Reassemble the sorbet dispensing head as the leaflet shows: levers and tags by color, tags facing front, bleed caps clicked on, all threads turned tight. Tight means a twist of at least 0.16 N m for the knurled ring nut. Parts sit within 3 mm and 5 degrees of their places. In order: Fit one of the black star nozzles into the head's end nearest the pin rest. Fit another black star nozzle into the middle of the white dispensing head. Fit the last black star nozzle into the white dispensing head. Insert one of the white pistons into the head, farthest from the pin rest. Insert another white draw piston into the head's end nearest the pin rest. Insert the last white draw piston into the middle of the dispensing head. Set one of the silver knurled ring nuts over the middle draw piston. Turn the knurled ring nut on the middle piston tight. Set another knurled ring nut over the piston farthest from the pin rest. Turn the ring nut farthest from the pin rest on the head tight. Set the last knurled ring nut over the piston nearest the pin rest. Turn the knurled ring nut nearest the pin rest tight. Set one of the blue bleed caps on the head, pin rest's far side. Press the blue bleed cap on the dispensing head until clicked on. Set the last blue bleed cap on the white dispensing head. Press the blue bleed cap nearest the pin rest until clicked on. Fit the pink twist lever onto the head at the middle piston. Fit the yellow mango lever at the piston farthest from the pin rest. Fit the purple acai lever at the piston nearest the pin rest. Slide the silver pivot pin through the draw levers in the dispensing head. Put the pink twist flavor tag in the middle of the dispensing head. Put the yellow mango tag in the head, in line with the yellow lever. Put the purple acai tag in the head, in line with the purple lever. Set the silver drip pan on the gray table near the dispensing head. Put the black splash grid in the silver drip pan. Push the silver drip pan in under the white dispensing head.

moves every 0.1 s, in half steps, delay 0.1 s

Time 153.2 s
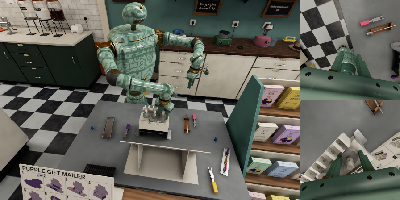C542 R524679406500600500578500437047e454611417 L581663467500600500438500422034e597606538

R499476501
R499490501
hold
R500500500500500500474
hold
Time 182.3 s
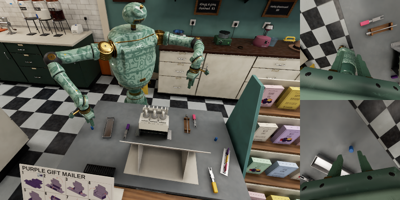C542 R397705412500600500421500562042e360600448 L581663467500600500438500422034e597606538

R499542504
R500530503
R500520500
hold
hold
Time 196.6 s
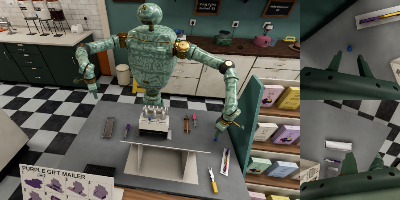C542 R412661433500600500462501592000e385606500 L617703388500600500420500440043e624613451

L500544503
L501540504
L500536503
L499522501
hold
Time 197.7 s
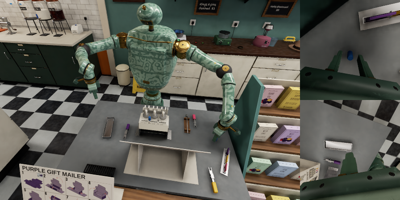C542 R412661433500600500462500592000e385606500 L618715388500600500420500440043e620618447

hold
L500498500500500500465
hold
hold
hold
L499496501500502500500
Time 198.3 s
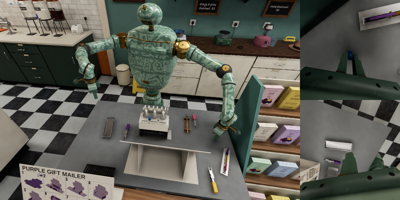C542 R412661433500600500462500592000e385606500 L618714388500600500420499440015e620618447

L494488500
L482476496500504500500
L459466490500508500500
L436456485500514500500
L419452482500518500500
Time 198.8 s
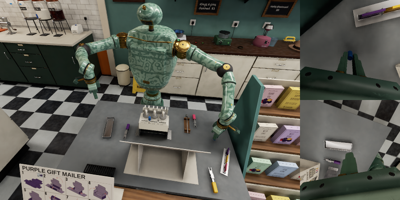C542 R412661433500600500462500592000e385606500 L613710387500600499418499443015e621616448

L412452481500518500500
L411452482500518500500
L411450488500520500500
L409450492501520501500
L411450496501520501500e476488473
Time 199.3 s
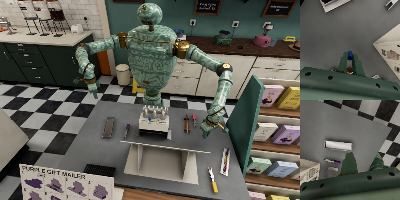C542 R412661433500600500462500592000e385606500 L591697382500600499410500457015e618614443

L409450498500520500500e472484469
L411450502500520500500e472488472
L410450506500520500500
L411450513500520500500
L412450518500520500500
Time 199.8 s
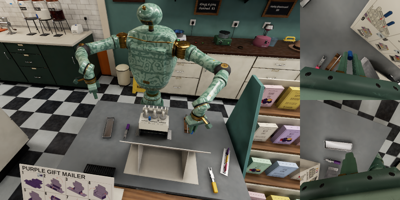C542 R412661433500600500462500592000e385606500 L566684381500600499403500475015e611611436

L412450520501520501500
L411452522501520501500
L411460525501520499500
L410470532501520499500
L410480537500520500500
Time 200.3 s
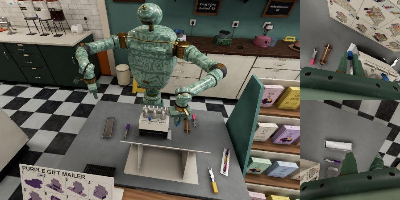C542 R412661433500600500462500592000e385606500 L542672387500600500400500493015e600608429

L408490542499522501500
L415498543501520501500e446496478
L428506539501516501500e450498482
L451512527500512500500
L476516516
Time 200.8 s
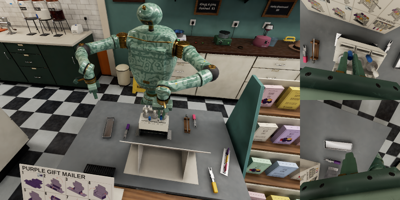C542 R412661433500600500462501592000e385605500 L519669397500600500401500511015e586607423

L492512506
hold
hold
L501498501
hold
L503500503
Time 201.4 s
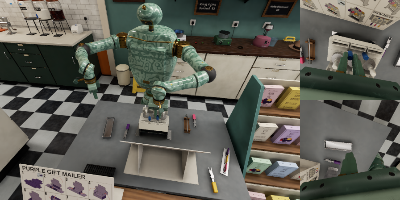C542 R412661433500600500462501592000e385606500 L516672399500600500401500514015e584609422

L507502504
L510504504
L506508503
L501514501
L499520501
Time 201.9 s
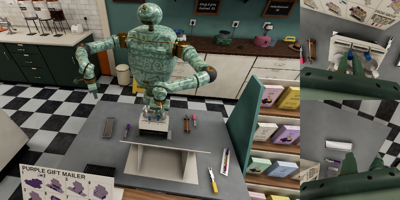C542 R412661433500600500462501592000e385606500 L517674399500600500401500514015e585609422

L500518503
L501510501
hold
hold
hold
L500498503500502500511
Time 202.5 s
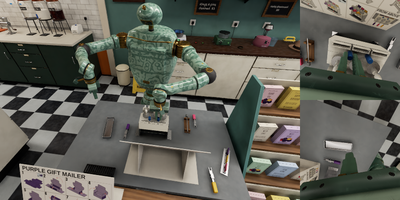C542 R412661433500600500462501592000e385606500 L517677399500600500401500514015e585611422

hold
hold
L500500500
L500490500
L500472500
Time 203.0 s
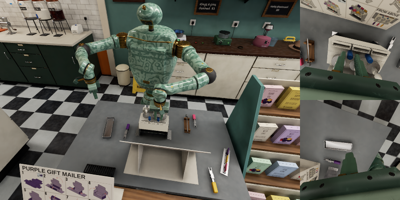C542 R412661433500600500462501592000e385606500 L517677399500600500401500515026e585611422

L500468500
hold
L501498501
hold
L501500501501498501475
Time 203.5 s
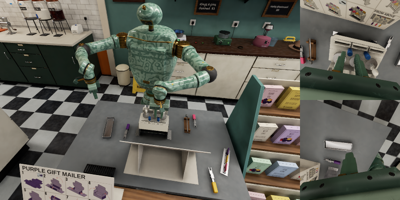C542 R412661433500600500462500592000e385606500 L517672399500600500401500515026e585609422

hold
L500500500500500500500
hold
L500506500
L501516501
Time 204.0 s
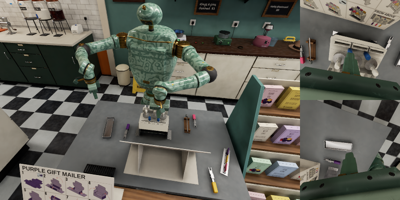C542 R412661433500600500462501592000e385606500 L517672399500600500401500514000e585609422

L501524501
L501528501
L501534501
hold
hold
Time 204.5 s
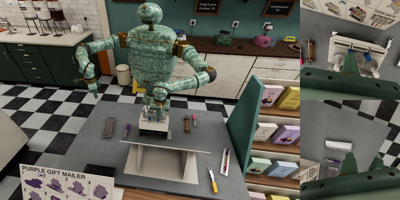C542 R412660433500600499462501592000e385605500 L517674399499600499401499514000e585610422

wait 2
L501522501
L501508501
L501486501
L503462503
L509446506499500501500
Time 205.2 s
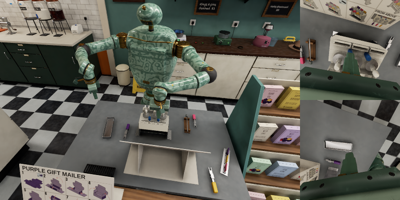C542 R411661433500600500462500592000e385606500 L517672399500600500401500514000e585610422

L521448513499500501510
L545466522500500500506
L570482532
L587492543
L594500547500502500518
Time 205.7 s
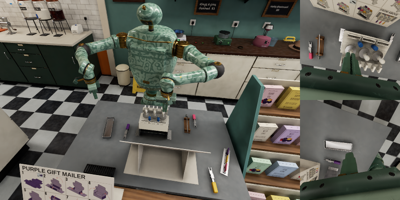C542 R412661433501600500462501592000e385606500 L528663404499600500401499514002e595604426

L594512547
L592524546501500499520
L587540543
L581554540501500499508
L577562539
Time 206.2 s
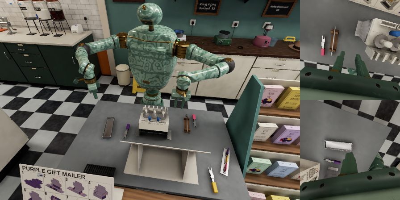C542 R412661433501600500462501592000e385606500 L552669416499600499401499515039e618606442

L577564539500502500508
L575564538
L575562538
L575562538
L575564538
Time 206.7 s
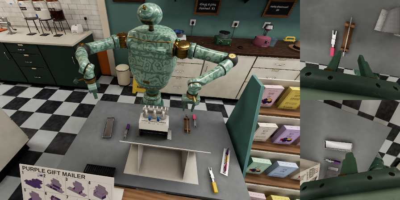C542 R412661433500600500462501592000e385606500 L573686427499600500401500516047e630606460

L574564536
L570558535
L557544528e512496531
L538530518
L518516510
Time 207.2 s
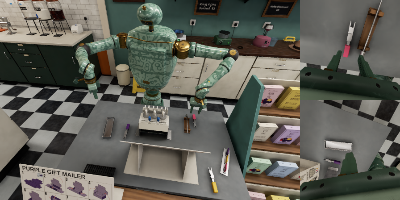C542 R412661433500600500462500592000e385606500 L591701435500600500401500516047e635603471

hold
L501500501
hold
L500504500
L500524500
L501546501
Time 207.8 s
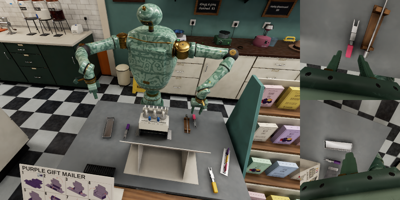C542 R412661433500600500462501592000e385606499 L592703436500600500401500516047e636603472

L501550501
L501544501
L500538500500500500500
L499534501
L499520501
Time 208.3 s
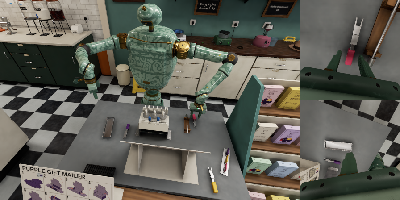C542 R412661433500600500462501592000e385606499 L592715436500600500401500516047e633607465

hold
L501500501
hold
hold
L501498499
L501496499
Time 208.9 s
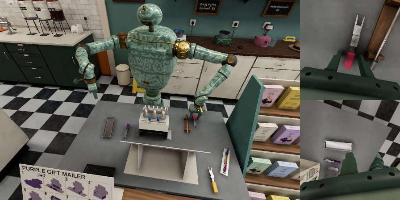C542 R412661433500600500462501592000e385606499 L592718436500600500401500516047e632609463

hold
hold
L500500500500500500466
hold
hold
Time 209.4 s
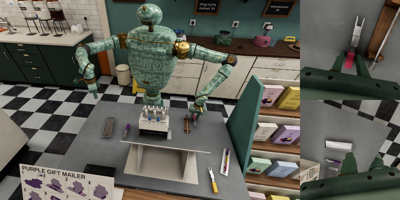C542 R412661433500600500462501592000e385606499 L592717436500600500401500516020e632608463

hold
L499498501
L499490501500500500491
L500480500
L496464499
L490450496
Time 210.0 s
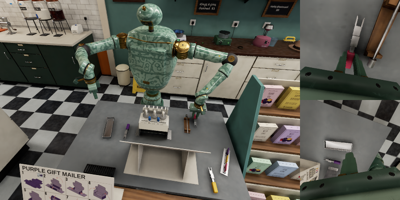C542 R412661433500600500462500592000e385606499 L592714436500600500401500516019e633607464

L473438490
L453432482
L436430476
L426430475
L421428475
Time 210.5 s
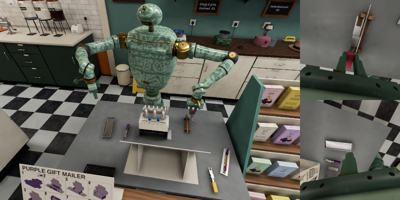C542 R412661433500600500462500592000e385606499 L581697432500600500401500516019e634605466

L422430479e476508451
L421430484501498499500e469502441
L421428486
L422428491
L421428495
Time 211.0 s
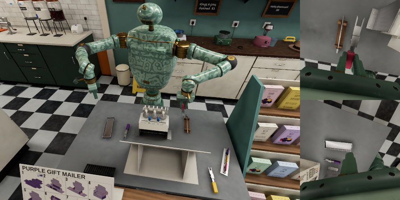C542 R412661433500600500462500592000e385605500 L560678426501600500401500514019e626606453

L417432499
L414438505
L408454513
L403472519
L400488525
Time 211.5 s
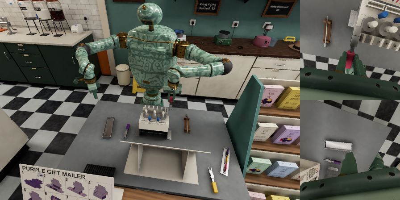C542 R412661433500600500462500592000e385605500 L536663427500600500401500515019e610604435

L403498530e403488447
L418508529
L442516522
L469520512
L490518504
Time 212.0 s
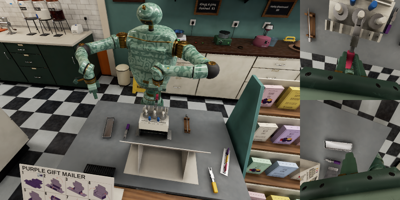C542 R411661433500600500462500592000e385605500 L515664434501600500401501515019e587602422

L499510501
hold
hold
L509500511500506500500
L519500524503516500500
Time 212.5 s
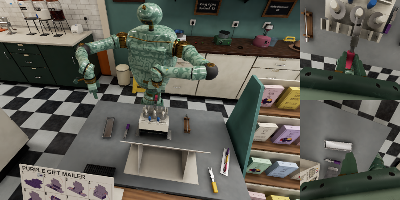C542 R412661433500600500462501592000e385605500 L514666434500600500401500515019e585604422

L529502539503526500500
L536504549503534500500
L533510544501532499500
L523516528501524499500
L511518514501512499500
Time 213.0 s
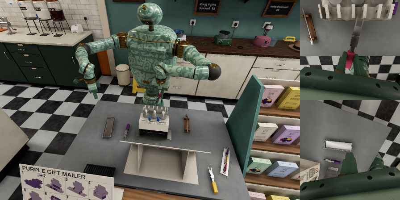C542 R412661433500600500462501592000e385605500 L522668444501600502408500539019e590606424

L504516501501504499500
L501510493
L500502489
L503498491
L504498496499498501500
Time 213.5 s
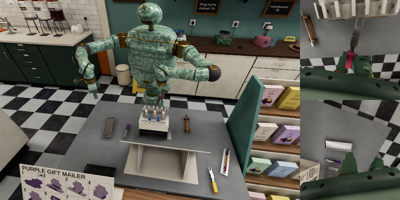C542 R412661433500600500462501592000e385605500 L523671443502600503409500542019e592608425

L494500500500484500500
L480500503500468500500
L470500502500458500500
L469498497500460500500
L482498499500474500500
